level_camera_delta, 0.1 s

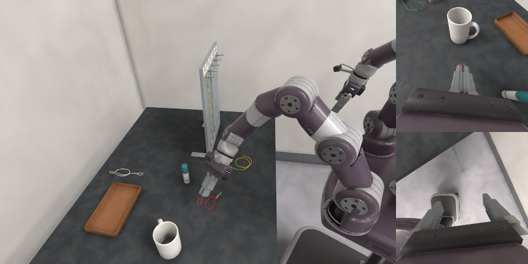R 568 601 927, -28 95 16, 53 1 85, 94. L -37 685 550, -52 71 -48, -63 7 78, 4. Base. Camera 789, -5 60 80, 100 9 0

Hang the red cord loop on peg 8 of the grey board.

R500500500500500500500 L505479507491517502502
